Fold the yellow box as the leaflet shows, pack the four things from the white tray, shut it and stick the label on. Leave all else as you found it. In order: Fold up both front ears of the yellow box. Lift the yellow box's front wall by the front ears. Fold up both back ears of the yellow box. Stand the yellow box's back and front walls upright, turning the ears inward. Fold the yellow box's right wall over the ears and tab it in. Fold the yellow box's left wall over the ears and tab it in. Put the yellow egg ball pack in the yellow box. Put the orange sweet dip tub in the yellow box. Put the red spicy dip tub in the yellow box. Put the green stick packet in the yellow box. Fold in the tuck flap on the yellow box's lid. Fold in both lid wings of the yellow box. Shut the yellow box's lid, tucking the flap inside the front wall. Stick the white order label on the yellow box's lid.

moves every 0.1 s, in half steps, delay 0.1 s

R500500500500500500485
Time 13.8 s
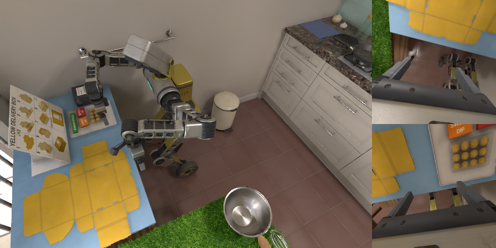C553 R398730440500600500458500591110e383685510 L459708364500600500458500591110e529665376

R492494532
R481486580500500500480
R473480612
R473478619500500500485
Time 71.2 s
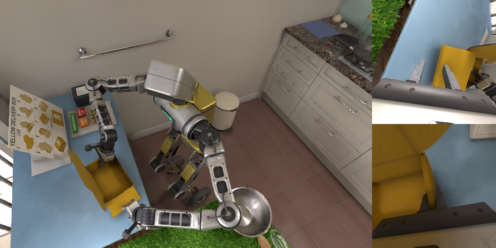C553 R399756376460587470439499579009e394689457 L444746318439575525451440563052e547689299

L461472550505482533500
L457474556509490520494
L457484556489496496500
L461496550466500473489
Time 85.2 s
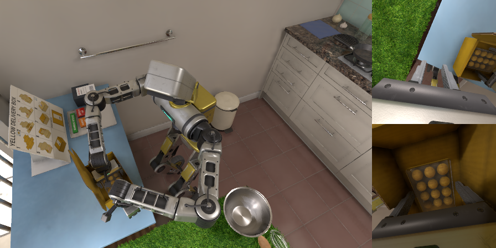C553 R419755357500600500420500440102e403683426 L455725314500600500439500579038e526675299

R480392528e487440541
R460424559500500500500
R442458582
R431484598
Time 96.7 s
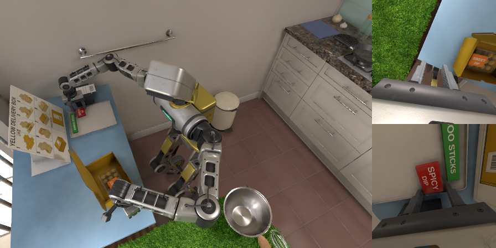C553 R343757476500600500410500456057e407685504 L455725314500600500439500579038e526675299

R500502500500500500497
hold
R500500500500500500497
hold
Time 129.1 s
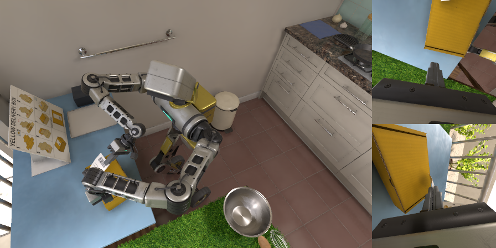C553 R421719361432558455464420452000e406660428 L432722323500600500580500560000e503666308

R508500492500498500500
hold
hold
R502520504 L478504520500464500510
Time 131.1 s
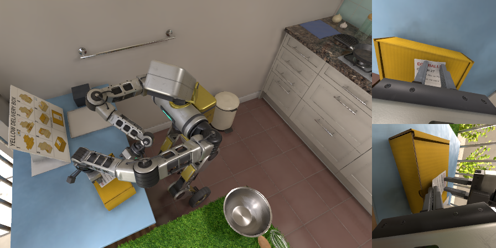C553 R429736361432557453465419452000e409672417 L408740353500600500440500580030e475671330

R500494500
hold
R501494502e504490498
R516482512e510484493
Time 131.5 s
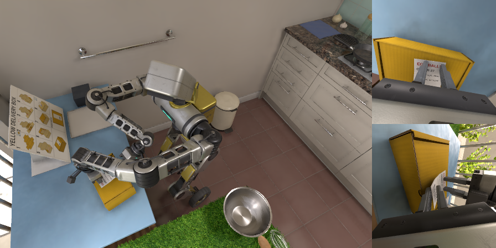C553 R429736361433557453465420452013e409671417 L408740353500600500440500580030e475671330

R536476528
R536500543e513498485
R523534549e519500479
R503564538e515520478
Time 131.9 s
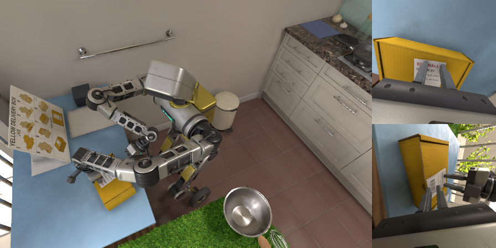C553 R434733366433557453465420452013e411669415 L408740353500600500440500580030e475671330

R487574521e506536484
R482562504
R486540493 L503506501
R492520492 L516506512
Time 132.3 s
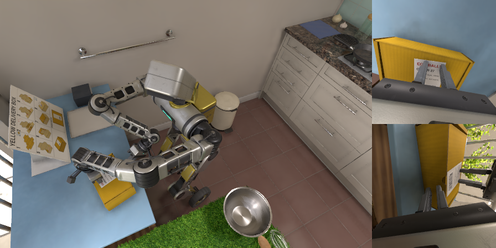C553 R434746373432557453465420452013e413675412 L408740353500600500440500580030e475671330

L535506526
L546506535e517484484
L546506535e514484487
R497500499 L544506535e513484490
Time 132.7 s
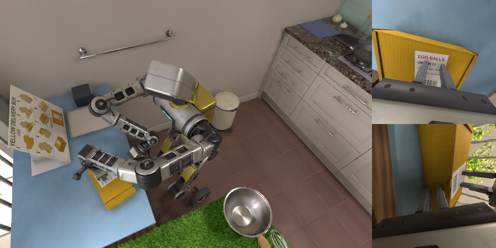C553 R433750372433557454465420452013e413676412 L413740357499600499440500580030e477668328

L546506535e513486490
L543506534e511492491
L536506528e508492494
L523504518
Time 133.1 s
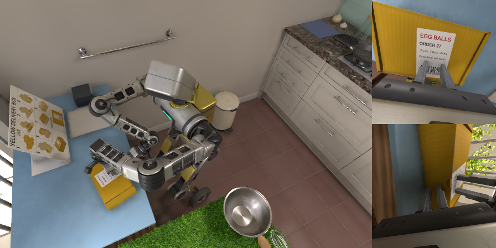C553 R433750372433557454465420452013e413676412 L422740364499600499440500580030e480665326

L509504507
hold
hold
R497470519508510479500 L495460489
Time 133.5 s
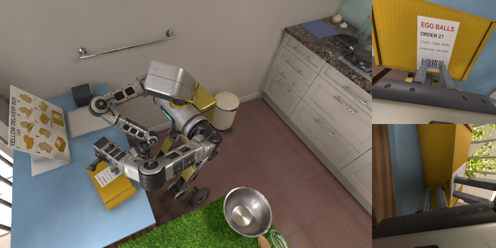C553 R433750372433558454465420452013e413676412 L425741366499600499440500580030e481664325

R494440542515520459505 L493418475502500499504
R483434556518522451500 L509412450
R468444556517522449515 L532436427500500500510e558468462
R453454551517524449500 L545456413e570476454
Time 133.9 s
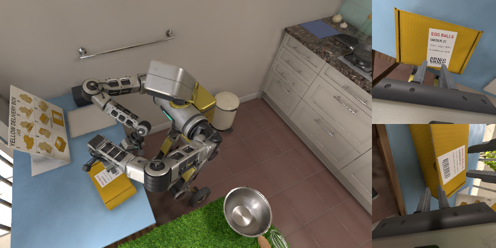C553 R430738381448580469437440451031e403668428 L426726358500600500440500580043e486659322

R442460552518524451515 L553468411499500498511e575486452
R437464551518522451500 L557476410e576496454
R437466551516520452515 L556476408500500500510e578500459
R439468551510514467500 L556476408e579502466
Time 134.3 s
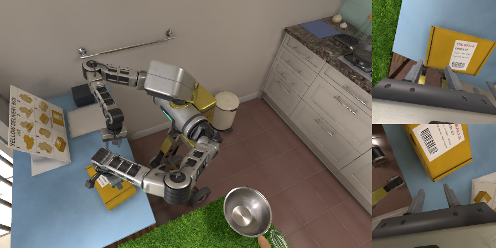C553 R417729392479597487412475459060e396665460 L438719338500600500440500580064e502656312

R441468550505506487507 L554476413499500498505e573502472
R452474540503502497500 L544480431
R464482529 L530486450
R480492515 L517494473
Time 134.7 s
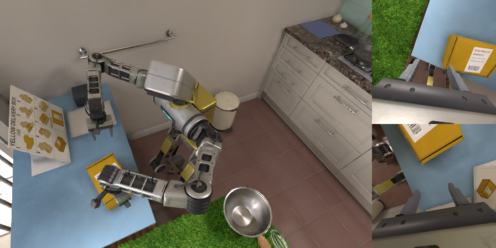C553 R406723402489599491408487463069e398667477 L448714321500600500440500580070e518657305

hold
L500500500
hold
R500500500
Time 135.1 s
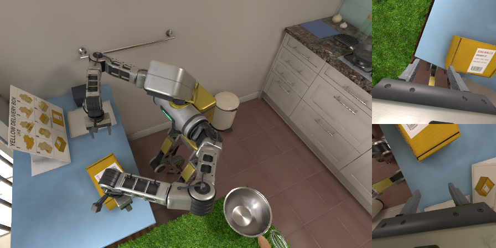C553 R404722403489599491408486463069e398667479 L450713319500600500440500580070e520657305

hold
hold
hold
hold
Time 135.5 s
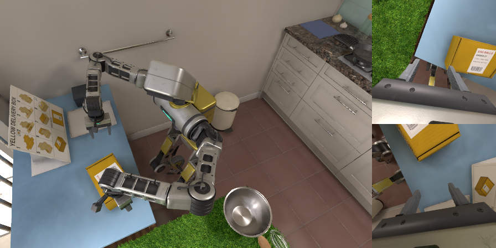C553 R404722403489599491408486463069e398667479 L450713319500600500440500580070e520657305

hold
hold
hold
hold
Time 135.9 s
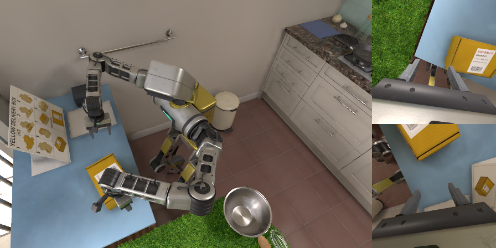C553 R404722403489599491408486463069e398667479 L450713319500600500440500580070e520657305

done
